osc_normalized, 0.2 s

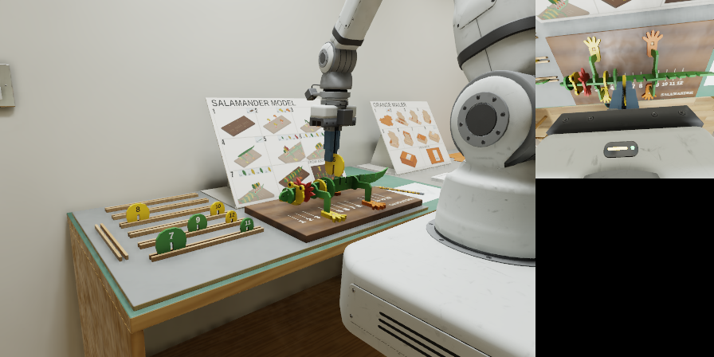R 462 -122 145, 0 0 -100, -2 -100 0, 4. Base. Camera -97 521 293, 76 -61 -24, -62 -78 2

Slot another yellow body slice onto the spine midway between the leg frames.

[0.000, -0.004, -0.015, 0.000, 0.000, 0.000, 1.00, 0.000, 0.000, 0.000]
